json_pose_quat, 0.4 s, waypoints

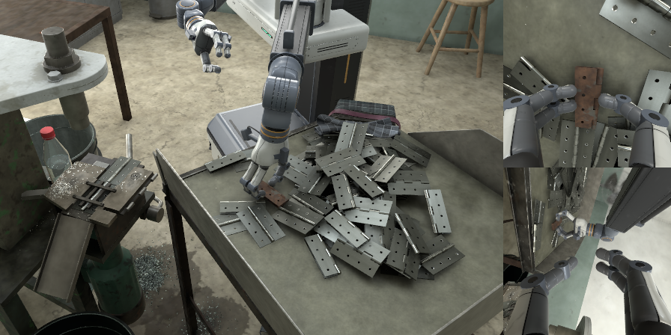R 431 434 193, 0 99 -11, -34 10 94, 26, tips 0 -22 146, 12 21 147, -12 21 147. L 443 730 13, 13 1 -99, -92 -37 -12, 28, tips 0 24 130, 12 -21 131, -12 -22 131. Camera 778 1414 731, -31 -70 -65, -91 40 0
{"right": {"position": [0.431, 0.434, 0.193], "rotation": [0.115, -0.129, 0.733, 0.658], "gripper": 0.026, "thumb": [0.000, -0.022, 0.146], "index": [0.012, 0.021, 0.147], "middle": [-0.012, 0.021, 0.147]}, "left": {"position": [0.443, 0.730, 0.013], "rotation": [0.041, -0.826, 0.560, -0.050], "gripper": 0.028, "thumb": [0.000, 0.024, 0.130], "index": [0.012, -0.021, 0.131], "middle": [-0.012, -0.022, 0.131]}}

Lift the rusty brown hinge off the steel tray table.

{"right": {"position": [0.432, 0.434, 0.192], "gripper": 0.027}, "left": {"position": [0.440, 0.733, 0.014], "rotation": [0.042, -0.826, 0.559, -0.050], "gripper": 0.014, "thumb": [0.000, 0.003, 0.118], "index": [0.012, -0.005, 0.123], "middle": [-0.012, -0.006, 0.123]}}
